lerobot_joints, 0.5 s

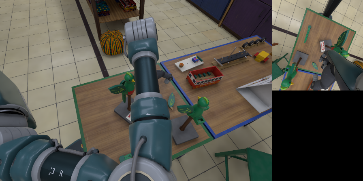R joints 119 55 -99 108 -84 98 87, 514 -255 338, 63 -45 -63, -50 38 -78, 28, tips 16 17 107, 16 77 108, 6 43 75, -10 40 66, -22 39 60. Torso joints 704. Base. Camera 232 -422 748, 39 42 -81, 76 -65 3
{"j1.pos": 119.4, "j2.pos": 55.1, "j3.pos": -98.9, "j4.pos": 108.0, "j5.pos": -83.8, "j6.pos": 98.1, "j7.pos": 87.5, "grip.pos": 30, "thumb_x.pos": 15.6, "thumb_y.pos": 17.0, "thumb_z.pos": 107.3, "index_x.pos": 16.0, "index_y.pos": 77.2, "index_z.pos": 107.8, "middle_x.pos": 6.0, "middle_y.pos": 43.3, "middle_z.pos": 74.5, "ring_x.pos": -10.0, "ring_y.pos": 40.1, "ring_z.pos": 66.3, "little_x.pos": -21.6, "little_y.pos": 39.0, "little_z.pos": 59.6, "t1.pos": 704.1, "forward.pos": 0.0, "left.pos": 0.0, "turn_left.pos": 0.0}

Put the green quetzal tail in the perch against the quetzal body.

{"j1.pos": 109.9, "j2.pos": 75.9, "j3.pos": -98.6, "j4.pos": 118.9, "j5.pos": -72.9, "j6.pos": 86.2, "j7.pos": 103.9, "grip.pos": 29, "thumb_x.pos": 15.7, "thumb_y.pos": 16.9, "thumb_z.pos": 107.3, "index_x.pos": 15.9, "index_y.pos": 77.1, "index_z.pos": 107.9, "middle_x.pos": 6.0, "middle_y.pos": 43.8, "middle_z.pos": 74.3, "ring_x.pos": -10.0, "ring_y.pos": 40.4, "ring_z.pos": 66.3, "little_x.pos": -21.0, "little_y.pos": 39.1, "little_z.pos": 59.0, "t1.pos": 704.1, "forward.pos": 0.0, "left.pos": 0.3, "turn_left.pos": 0.0}
